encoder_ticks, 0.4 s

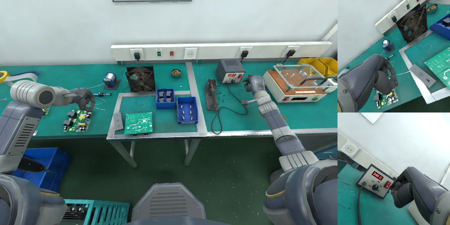R joints 59 51 -70 41 3 28 43, 695 -481 75, 82 0 -57, 57 1 82, 0, tips 21 44 80, 17 48 125, 6 44 74, -10 40 66, -22 39 60. L joints 77 60 -74 106 55 -76 20, 487 326 134, 0 -8 -100, -100 -1 0, 0, tips 18 -40 107, 19 -50 108, 7 -45 64, -10 -42 57, -22 -41 52. Torso joints 505. Base. Head -2 54. Camera 106 -3 606, 58 -2 -81, -4 -100 0
2725,2626,1254,2515,2087,2363,2542,0,21,44,80,17,48,125,6,44,74,-10,40,66,-22,39,60,2929,2728,1212,3256,2677,1186,2281,0,18,-40,107,19,-50,108,7,-45,64,-10,-42,57,-22,-41,52,505,0,0,2048,2022,2666

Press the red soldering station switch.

2685,2636,1273,2463,2097,2382,2534,0,21,44,80,17,48,125,6,44,74,-10,41,67,-22,39,60,2928,2728,1212,3255,2677,1187,2280,0,19,-45,104,20,-46,105,7,-45,64,-11,-41,58,-21,-41,53,505,0,0,2048,2022,2666
